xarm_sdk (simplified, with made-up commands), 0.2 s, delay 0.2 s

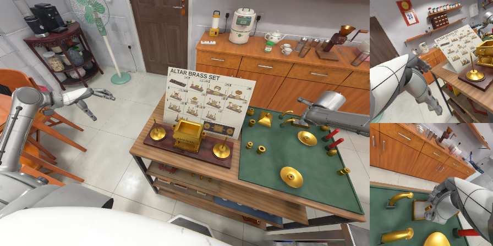R 817 -436 46, 1 0 -100, 86 -50 0, 28, tips 15 29 134, 26 73 136, 7 73 135, -11 43 71. L 466 523 177, 25 -38 -89, -88 30 -38, 104, tips 9 10 133, 25 -112 135, 6 -113 135, -11 -113 131. Base. Camera 128 24 651, 60 19 -78, 30 -95 0
right.set_servo_cartesian([816.6, -435.8, 45.6, 179.8, -0.4, 59.8])
right.set_gripper_position(229)
right.move_thumb(15.0, 28.7, 134.1)
right.move_index(25.6, 72.9, 135.9)
right.move_middle(6.8, 72.6, 135.4)
right.move_ring(-10.7, 43.5, 71.4)
left.set_servo_cartesian([466.2, 523.5, 177.4, -157.1, -14.9, -115.1])
left.set_gripper_position(850)
left.move_thumb(8.8, 10.0, 133.1)
left.move_index(24.9, -112.4, 134.9)
left.move_middle(6.5, -112.6, 135.3)
left.move_ring(-11.3, -113.2, 131.3)
base.move(0.0, 0.0, 0.0)

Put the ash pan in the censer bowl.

right.set_servo_cartesian([816.3, -435.8, 45.6, 179.8, -0.4, 59.8])
right.set_gripper_position(134)
right.move_thumb(16.0, 33.7, 134.1)
right.move_index(25.6, 65.9, 134.9)
right.move_middle(6.8, 67.6, 135.4)
right.move_ring(-10.7, 43.5, 71.5)
left.set_servo_cartesian([466.3, 523.6, 177.3, -157.2, -14.9, -115.1])
